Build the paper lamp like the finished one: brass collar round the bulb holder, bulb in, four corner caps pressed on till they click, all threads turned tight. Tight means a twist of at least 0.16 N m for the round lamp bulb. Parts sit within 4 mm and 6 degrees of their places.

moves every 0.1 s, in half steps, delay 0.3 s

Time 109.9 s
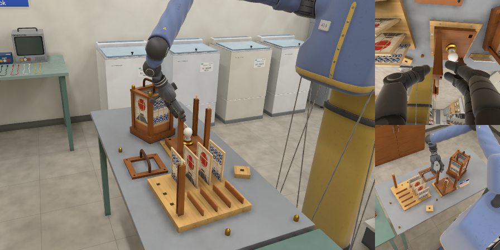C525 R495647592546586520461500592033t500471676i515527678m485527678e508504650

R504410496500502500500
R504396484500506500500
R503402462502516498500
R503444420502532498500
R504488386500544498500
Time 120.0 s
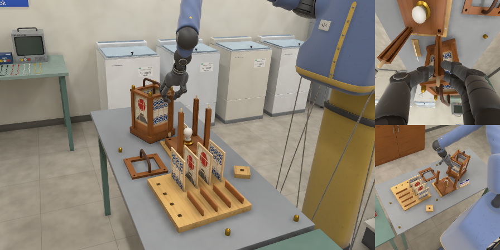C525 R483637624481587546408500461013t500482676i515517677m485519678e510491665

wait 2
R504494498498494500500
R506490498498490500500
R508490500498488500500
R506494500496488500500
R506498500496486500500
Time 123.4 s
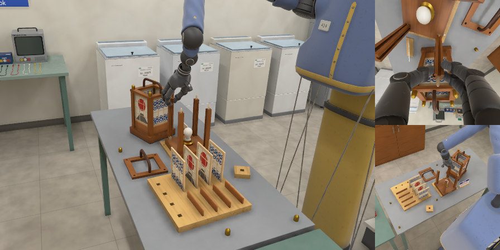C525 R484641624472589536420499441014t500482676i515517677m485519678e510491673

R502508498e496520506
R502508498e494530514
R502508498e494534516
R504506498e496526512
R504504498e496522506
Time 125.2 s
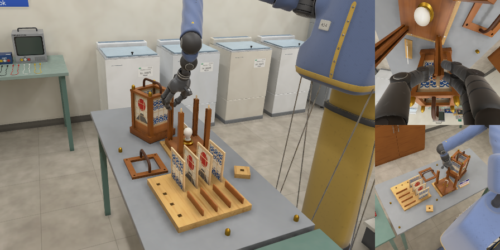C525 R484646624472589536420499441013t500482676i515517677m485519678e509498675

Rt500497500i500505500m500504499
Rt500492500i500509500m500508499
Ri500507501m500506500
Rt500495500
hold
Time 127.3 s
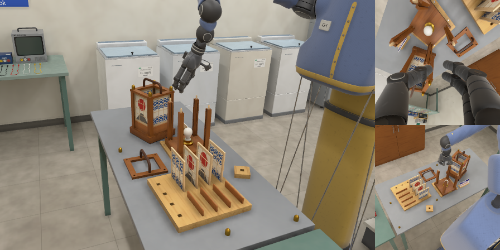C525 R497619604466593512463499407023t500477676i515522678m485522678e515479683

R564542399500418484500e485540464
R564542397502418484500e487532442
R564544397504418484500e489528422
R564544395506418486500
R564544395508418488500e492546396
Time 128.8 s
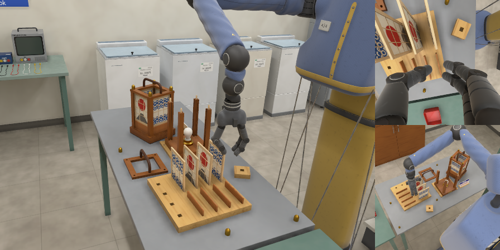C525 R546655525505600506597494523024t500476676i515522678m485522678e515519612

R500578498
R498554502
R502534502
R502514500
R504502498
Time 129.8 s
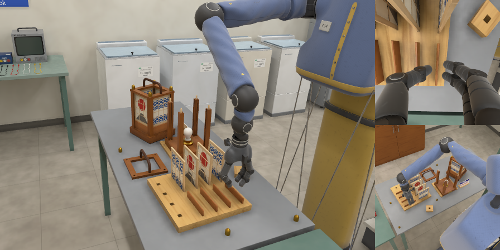C525 R551683517501599510590494543024t500476676i515522678m485522678e523539596

R502500500
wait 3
R504520500
R504542500
R504550500e512534488
R502538500
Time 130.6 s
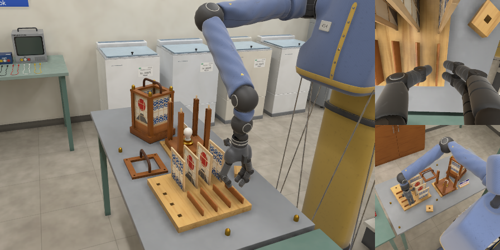C525 R551684517501599510590494543024t500476676i515522678m485522678e523539596

R504522500
hold
hold
Rt500503501i500496500m500495500
Ri500495500
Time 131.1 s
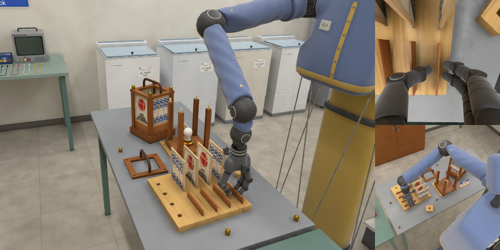C525 R551693517501599510590494543023t500476676i515522678m485522678e525545594

Rt500504500i500495500m500494500
Rt500505500i500495500m500494500
Rt500505500i500495500m500494500
Rt500505500i500495500m500494500
Rt500505500i500495500m500499499
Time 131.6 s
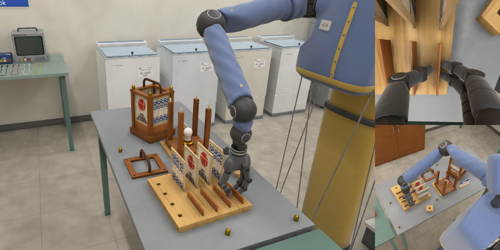C525 R551693517501600510590495543017t500479677i515518678m485517678e525545594

Rt500505500i500495500
Rt500505500i500499500
Rt500505500i500500499
Rt500504498i500494498m500496499
Rt500511494i500486495m500489496
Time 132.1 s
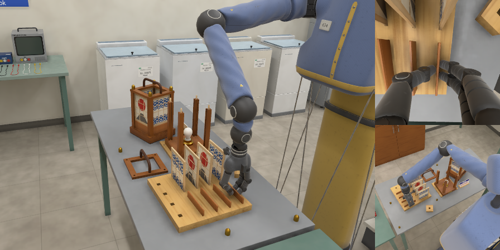C525 R551693517501600510590495543005t500486677i515513679m485514678e525545594

Rt500518490i500480492m500483493
Rt500520489i500480491m500483492
Rt500520489
Rm500484493
Rt500520490
hold
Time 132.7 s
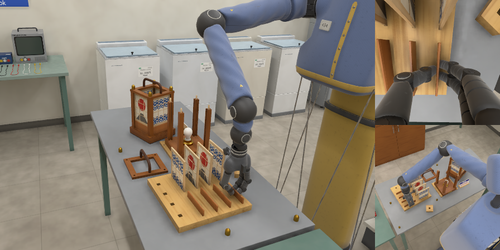C525 R551694517501599510590494543000t500489676i515511678m485512677e525545594

hold
R502478500
R502454500
R502426498
R504406498
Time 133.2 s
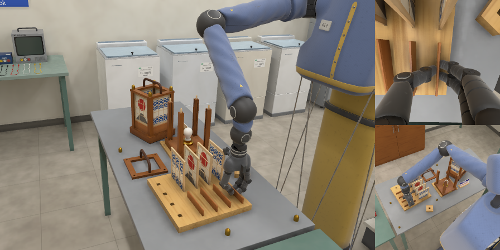C525 R551693517501599510590494543000t500489676i515511678m485512677e525545594

R504386500e488422510
R504374500
R502368500
R502368502
R498370514
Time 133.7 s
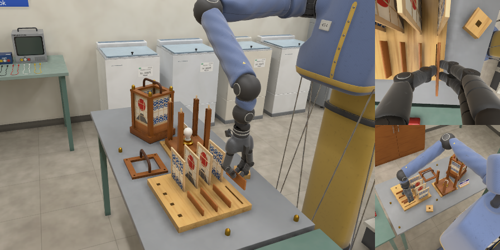C525 R551670517501600509590495543000t500489676i515511678m485512677e522532598

R491376532e485418548
R483396560500500498500e479430570
R473414588e472432598
R464444609498502496500e476426610
R462466619e478440616
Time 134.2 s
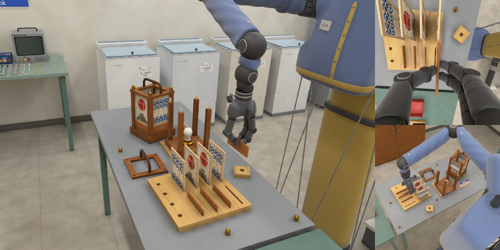C525 R550637522501600509590495543000t500489676i515511678m485512677e519509606

R460480621498502498500e476470628
R458486619498502498500e478490634
R452484617e484492634
R444482613500502498500e490494636
R436484609498502498500e498494634
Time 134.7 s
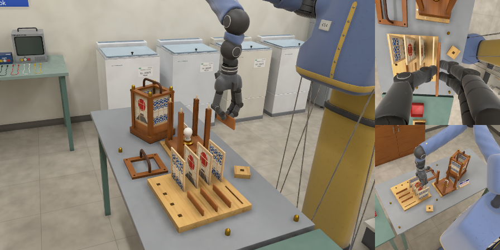C525 R539626551502600506590495543000t500489676i515511678m485512677e512493636

R428484603498502498500e504496630
R418482595498502498500e510496616
R410484588498502498500e512502608
R407482584e514510602
R407484584498502500500e514522592
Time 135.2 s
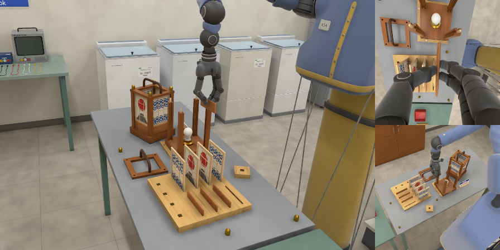C525 R522622580505600503591494541000t500489676i515511678m485512677e510490672

R409484580498502500500e517516584
R415486575498502500500e517506570
R435504557
R459520535
R482528516
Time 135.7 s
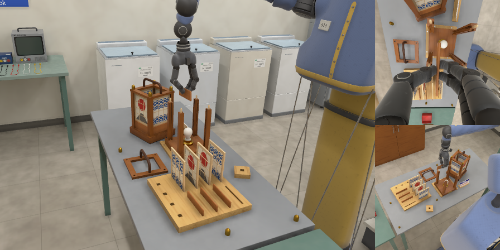C525 R496619603507600501592494540000t500489676i515511678m485512677e514492699

R498526502
R504516498
hold
hold
hold
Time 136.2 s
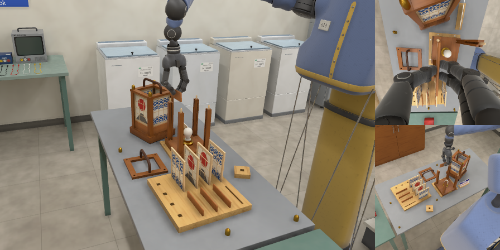C525 R488625610507600501592494540000t500489676i515511678m485512677e515496705

hold
hold
hold
hold
hold
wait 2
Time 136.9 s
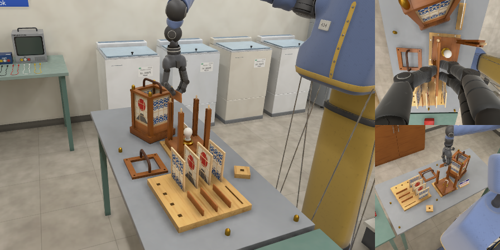C525 R488625610506600501592494540000t500489676i515511678m485512677e515496705

hold
hold
R504496498
hold
R504496498
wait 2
R504500498
R504504498
R504506498
R504508500
R504508500
R504508498
R504508498
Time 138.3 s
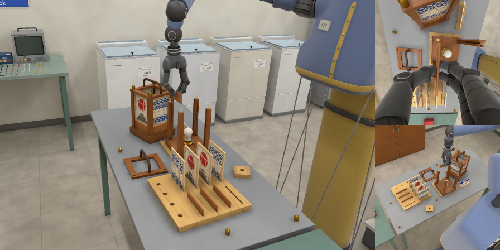C525 R489626610506600501592494540000t500489676i515511678m485512677e515497704

R502510498
R502510500
R504508500
R504508500
R504508498
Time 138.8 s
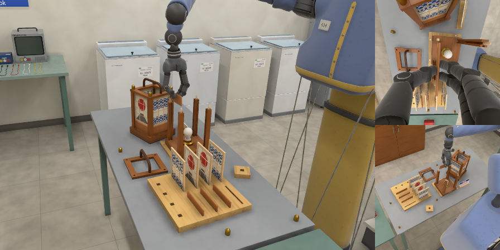C525 R489629610506600501592494540000t500489676i515511678m485512677e514499704

R502508498
R502508498
R500508500
R500508500
R500508500
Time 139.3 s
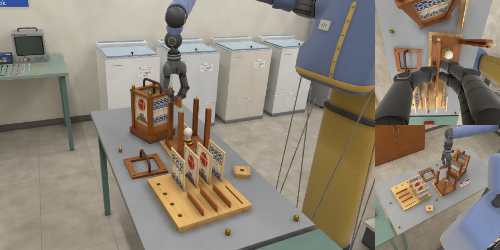C525 R489632610506600501592494540000t500489676i515511678m485512677e514500704

R502508500
R502506498t500519491i500480491
R504506496504500502500e494500480
R504506494508500504500
R506506492512500506500
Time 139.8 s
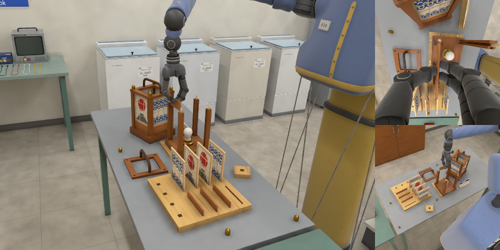C525 R488635610506600501592494540000t500489676i515511678m485512677e513502703

R506506492514500506500
R506502494510500506500
hold
R504496500502500500500
hold
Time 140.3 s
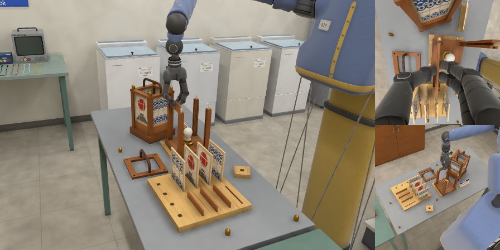C525 R488638609503600508592494539000t500489676i515511678m485512677e511501695

hold
R502506498t500517492i500483492m500486494
R502520498500500502500t500515493i500484493m500488495
R502534500t500513494i500485493m500489495
R502542500t500512495i500486494m500489496
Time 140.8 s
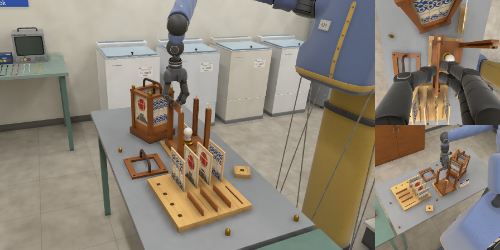C525 R489638609502599510592494539000t500489676i515511678m485512677e511501693

R504548500502500498500i500487494m500490496e492526482
R506550500504500492500t500511495
R506552500506500488500m500491496
R504554498506500484500
R500558498508500482500i500488495
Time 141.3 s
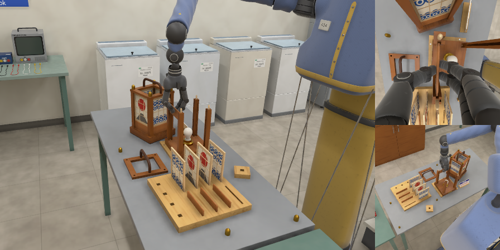C525 R488648609502599511592494539001t500488676i515511678m485512678e510506690

R496560498508500484500
R498562498506500488500t500510496
R502564498i500487494
R504564498m500491497
R502564500e500570492
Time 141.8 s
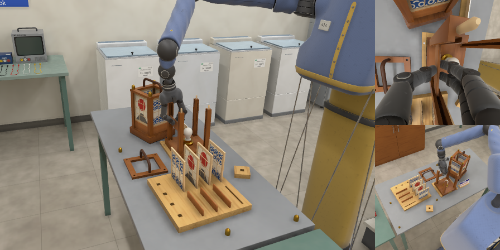C525 R488663609516597517590478538001t500489676i515512679m485512677e507517678

R502558500
R502548500
R502532498
R504520498
R502510498
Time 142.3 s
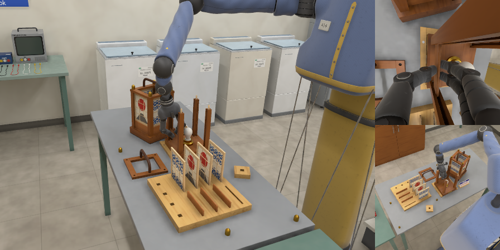C525 R488682609519596519589475538001t500489676i515512679m485512678e506533673

hold
hold
R502498500
hold
hold
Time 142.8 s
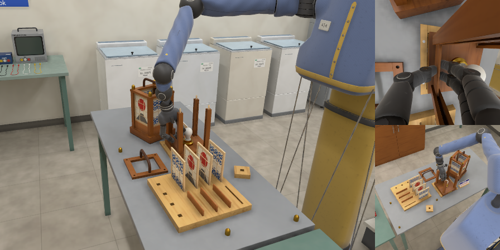C525 R488686609519596519589475538001t500489676i515512678m485512678e506535672

hold
R504496500
hold
hold
hold
Rt500508497i500488495m500492497
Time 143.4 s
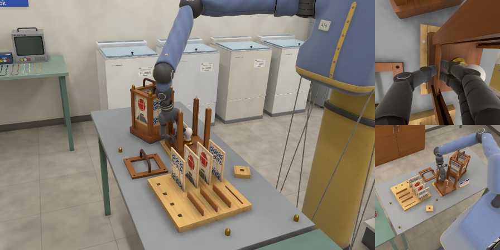C525 R489686609519596518589475538001t500489676i515512678m485512678e506534672

Rt500504499i500494498m500496499
Rt500499500i500501500m500501500
Rt500498500i500502500m500502500
Rt500497500i500503500m500503500
Rt500497500i500503500m500504500
Rm500503500
Rt500498500i500502500
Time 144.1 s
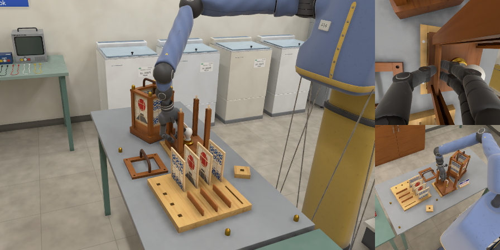C525 R489686609519596518589475538005t500486676i515514679m485514678e506534673

Rt500498500i500501499
hold
R502496498
R502484498t500499500
R502466498
R502442500
R504424500
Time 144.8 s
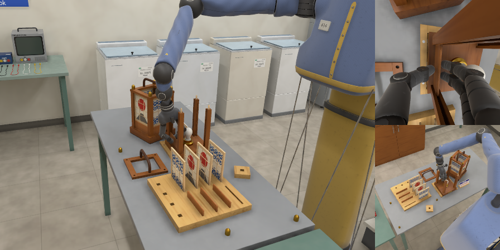C525 R489686609519596519589475538012t500482676i515517678m485517678e506534673

R502402500
R504384500t500498500i500502500m500502500e502434524
R504370500t500494500i500506500m500506500e506426526
R504366498t500495500i500505500m500505500e508426524
R504368496e508434514
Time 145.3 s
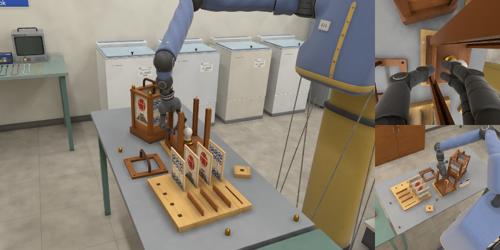C525 R488670609518597518589476538013t500482676i515517678m485517678e506525678

R502368492e510428512
R511384470500500500500e506440486
R517400438e507422448
R524436408500498502500e508412408
R528480386500498504500e502452392
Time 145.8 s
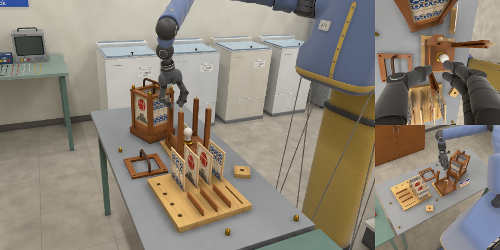C525 R488636609518597518590476538023t500476676i515522678m485522678e509505685

R530512377498498506500e496500392
R528528378498498506500
R528534380496498506500
R530534380496498506500
R530534378496498506500e506532392
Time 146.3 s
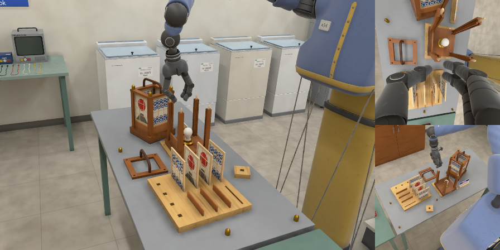C525 R494624584515597517590480539024t500476676i515522678m485522678e510490664

R532532377496498506500
R532534377496500506500
R530534376496500506500
R528534378496498506500
R528534378494498508500e532538393
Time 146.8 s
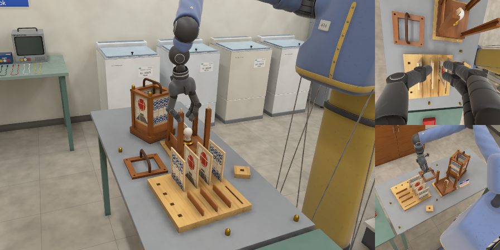C525 R500634552510598515590484541024t500476676i515522678m485522678e511498635

R530536378494498508500
R528536380496498508500
R526552390496498506500e542570403
R522574404496498506500
R515598434
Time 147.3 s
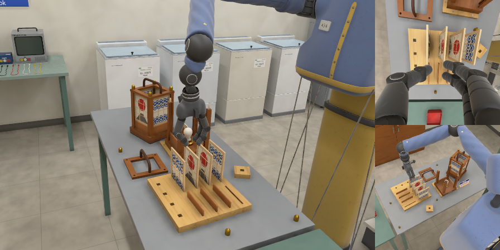C525 R508643520505599512590490542024t500476676i515522678m485522678e519508606

R509612462
R502612486
R502600498
R500574504
R502552504
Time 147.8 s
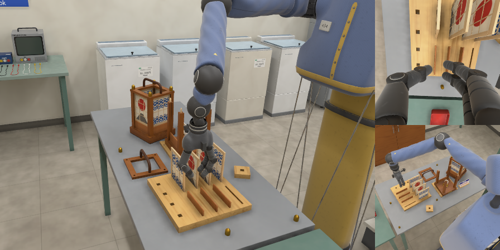C525 R512665498503599511590493544024t500476676i515522678m485522678e530528584

R500528502
R502512500498500502500
hold
hold
hold
